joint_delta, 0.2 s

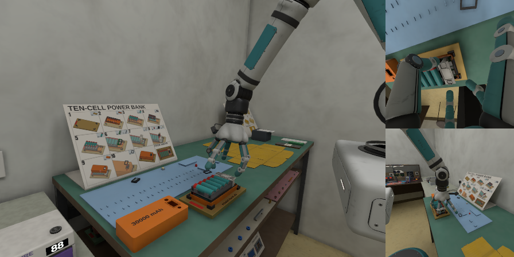R joints 14 16 131 18 36 140, 445 -46 77, 2 18 -98, -98 -19 -6, 75, tips 0 -46 147, 112 -37 130, 27 36 146, -27 37 147, -113 -37 129. Torso joints 647. Base. Camera 221 526 305, 53 -83 -16, -84 -54 3

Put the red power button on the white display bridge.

R500500500500500500518t500487503i500500500m508511503r492510503l501500501 B500500500
